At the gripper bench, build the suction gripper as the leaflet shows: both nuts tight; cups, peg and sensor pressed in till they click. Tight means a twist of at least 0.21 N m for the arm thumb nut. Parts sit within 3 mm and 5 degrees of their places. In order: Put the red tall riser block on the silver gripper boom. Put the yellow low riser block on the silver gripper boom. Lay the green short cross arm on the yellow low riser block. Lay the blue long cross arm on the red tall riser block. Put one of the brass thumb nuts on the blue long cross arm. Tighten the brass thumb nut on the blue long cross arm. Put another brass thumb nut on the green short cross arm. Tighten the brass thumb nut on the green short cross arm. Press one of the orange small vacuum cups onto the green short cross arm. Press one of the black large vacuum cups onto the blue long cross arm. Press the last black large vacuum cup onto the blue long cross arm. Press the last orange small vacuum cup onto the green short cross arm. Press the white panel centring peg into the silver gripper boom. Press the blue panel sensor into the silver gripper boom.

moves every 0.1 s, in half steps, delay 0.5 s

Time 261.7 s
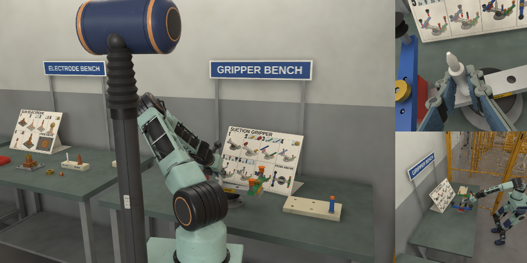C515 R524648625532563570591499459018e461552517

hold
hold
hold
hold
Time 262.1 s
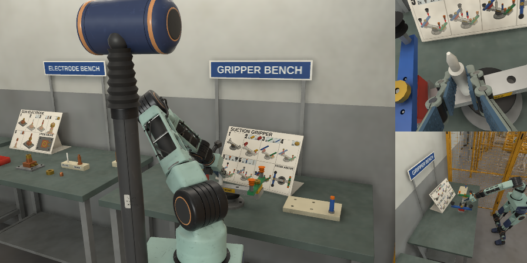C515 R524648626532564570591499459018e463550517

R497502499
hold
hold
hold
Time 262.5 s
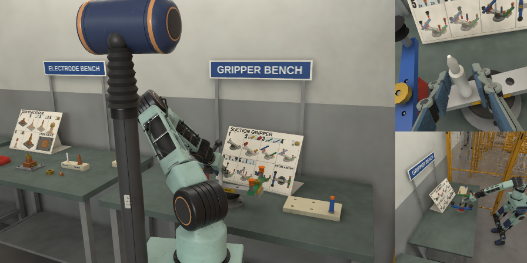C515 R525647626532564570591500459036e463550516

hold
R496486489
R490470474500500500509
R484448459
R482434449
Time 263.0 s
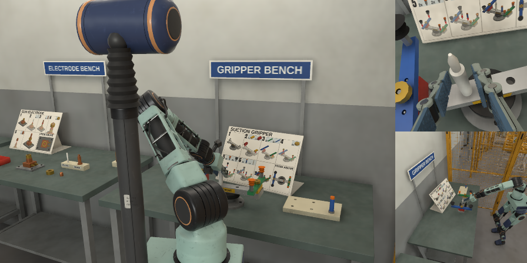C515 R524647626532564570591499459036e462550516

R487424441497500499500
R496424437
R515434440498500501500
R531448442
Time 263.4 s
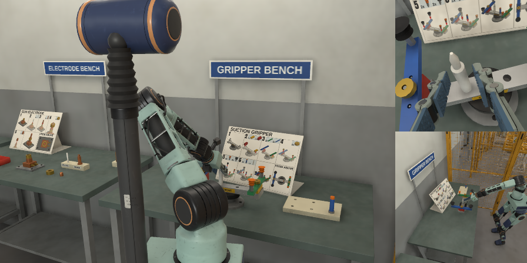C515 R523644623532563570591499459040e462547513

R551468449
R568484455
R586500461e542484498
R597510463e545492514
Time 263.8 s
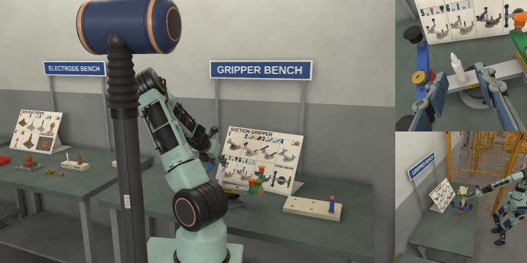C515 R521626609532564570591499459045e464532498

R604516465e540500525
R604516465e540506531
R604516465e542508535
R602514465e543512539
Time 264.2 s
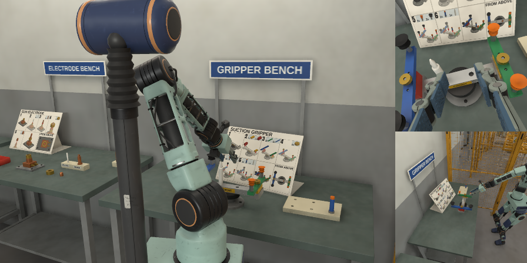C515 R531620599532564570591499459045e473523488

R604516465e547516542
R604516465e550520545
R606514464e555524545
R606514464e560528543
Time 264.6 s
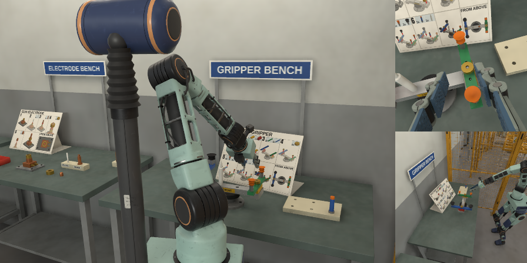C515 R556623590532564570591499459045e482522493

R605516467e564532541
R604516465e569534539
R602516465e572536536
R603518467e575540532
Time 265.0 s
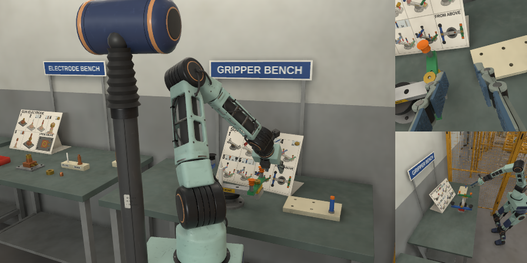C515 R578627581532565569591499459045e492525502

R595526479e575546530
R585536492e572552529
R578550506e568562531
R567560516502502499500e559566530
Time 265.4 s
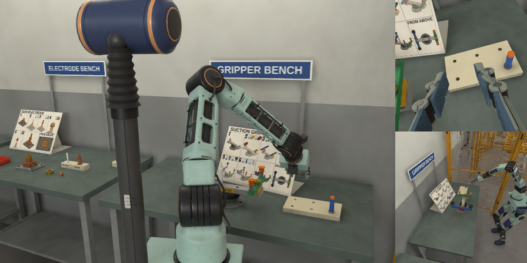C515 R601631573531565569591499459045e507532511

R552564527e550566527
R538560530e538560524
R525542525
R515526516
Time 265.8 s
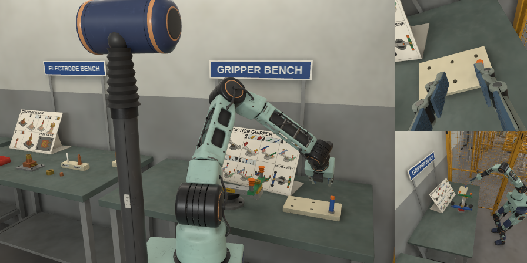C515 R619637569531566569591500460045e524542517

R506512509
hold
R498500501500500500500
hold
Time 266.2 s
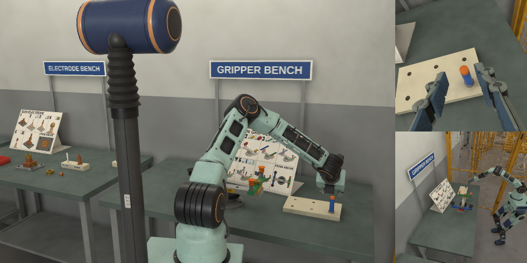C515 R631650573530566569591501460045e535556523

R501502502500500500484
R501518504
R502536506
R506546515
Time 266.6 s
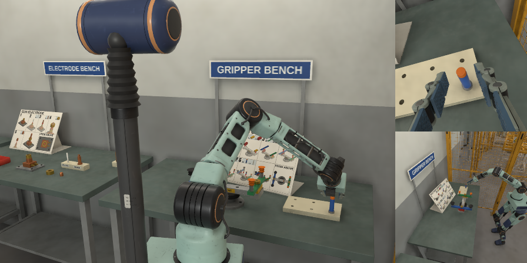C515 R633654575531565569591500459045e537560524

R510546524
R510538524
R509528516e504530509
R503514507
hold
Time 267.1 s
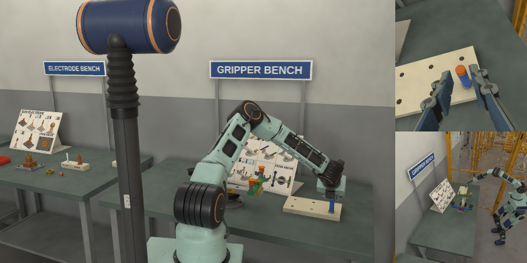C515 R634658576531566569591500459029e539562525

hold
R500500500500500500471
hold
hold
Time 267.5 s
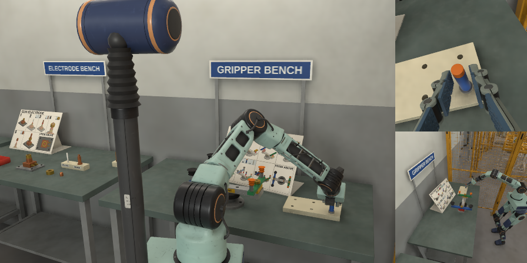C515 R636667581531566569591500459029e541570527

hold
hold
hold
hold
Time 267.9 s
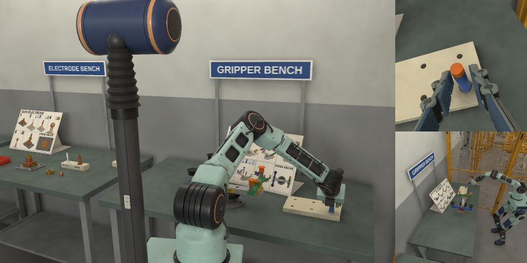C515 R636667581531565569591500459029e541571527

hold
R500484500
R498468501
R493450503
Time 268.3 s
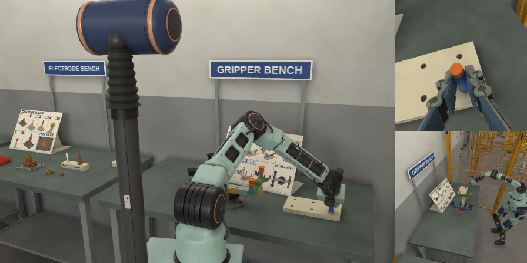C515 R636667581531565569591500459017e541571527

R481442507
R457440517500496500500e456454498
R433444527500494500500e442452500
R417446535500494500500e434448496
R412446538498494501500e432444491
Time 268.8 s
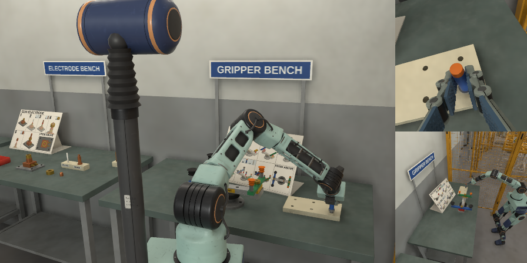C515 R636664581531565569591500459017e541568527

R409446536498492501500e434448486
R411448536500492500500e436450480
R411446536501494502500e438454475
R412444538501494502500e439456473
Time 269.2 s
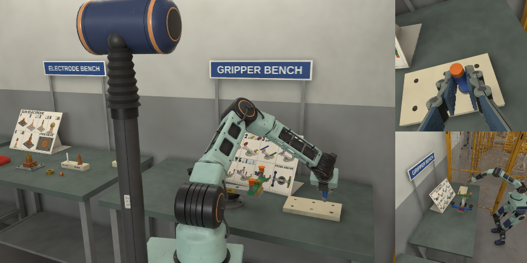C515 R629653584530565570592500461017e532558526

R412446538500492500500e445458470
R410448538500492500500e448460467
R413452535500494500500e452466467
R413458535500492500500e456472470
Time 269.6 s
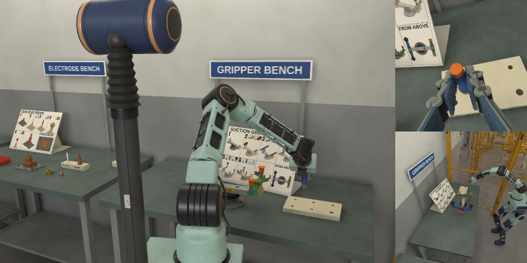C515 R607639593526565571594500466017e516546523

R415474534501492502500e461482477
R417492535501494502500
R421512534500494500500
R422528531500492500500
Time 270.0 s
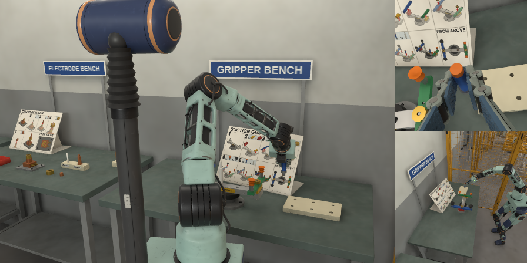C515 R588627602523565572595500470017e503537516

R424550530500492500500
R430562530498494501500e466532529
R439562525498494501500
R448554521
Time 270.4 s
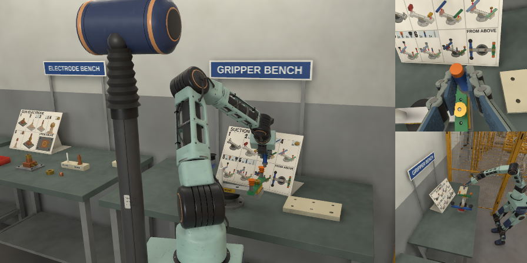C515 R569621609519565573597500475017e494532511

R466538512
R480524508500498500500
R493514503
R500512500
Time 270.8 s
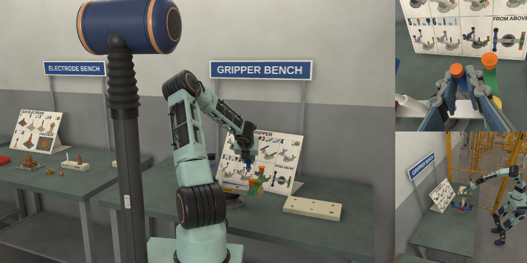C515 R553631616515566574598500480017e488536514

R499514498
R500514500
hold
hold
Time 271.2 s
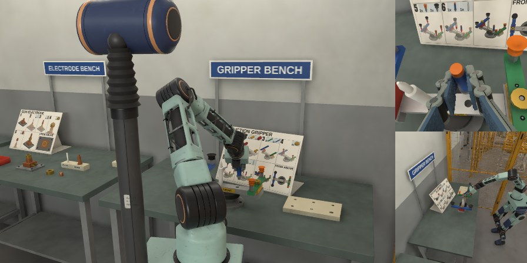C515 R544640620514566574598500482017e483542518

hold
hold
R498502494
R496506491
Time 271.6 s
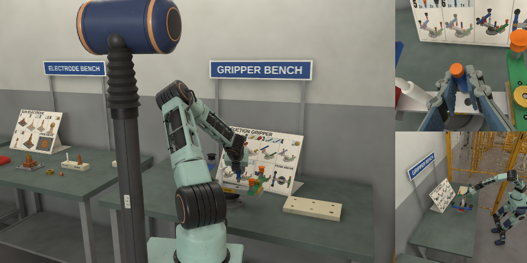C515 R544643620513566574598500482017e483544520

R492510486
R491512482499500498500
R492508486
R494508490
R498512494
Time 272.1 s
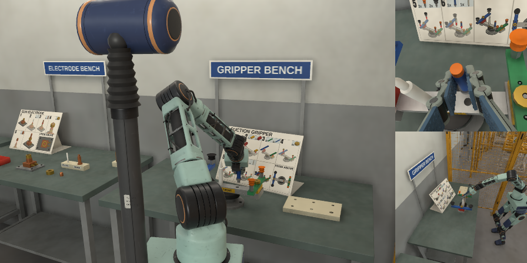C515 R544643620513566574598500482017e483544520

R499514498
R500516500
R500514500
R499508498
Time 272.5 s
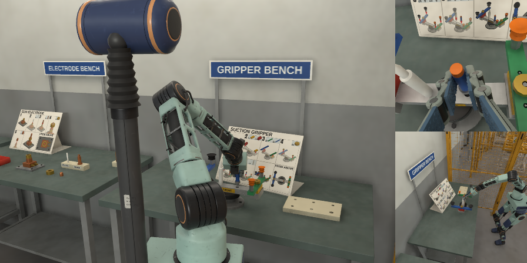C515 R543645617514566574598499482017e480544519

R499502498
hold
hold
R500506500
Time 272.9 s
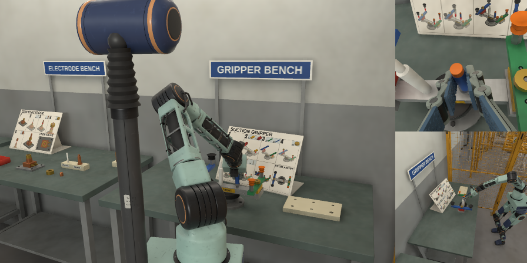C515 R542648616514566574598499482017e479546521

R500510500
R499514498
R499522498
R499526498497500499500
R500530500
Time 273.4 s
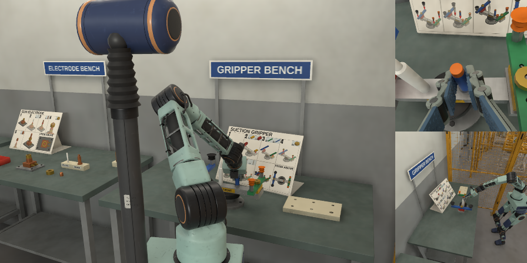C515 R542649616514566574598499482017e479547521

hold
hold
R500520500
R500510500
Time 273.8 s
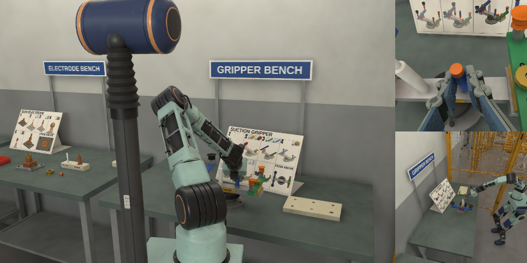C515 R542650616514564575598500482017e479548522

R500500500
R500492500
hold
hold
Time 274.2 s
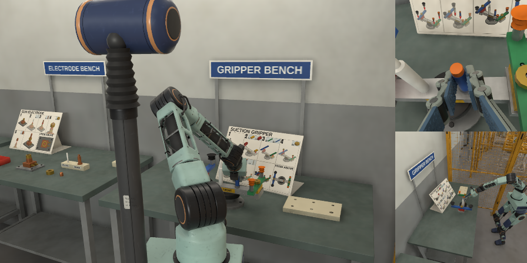C515 R542650616514564576598499482017e478549523

R499492498500500500518
hold
R499492498
hold
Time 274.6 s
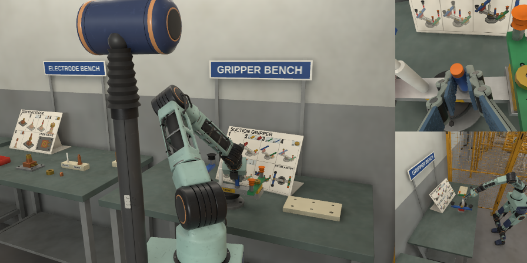C515 R542650616514566574598499482017e479547522

hold
hold
hold
hold
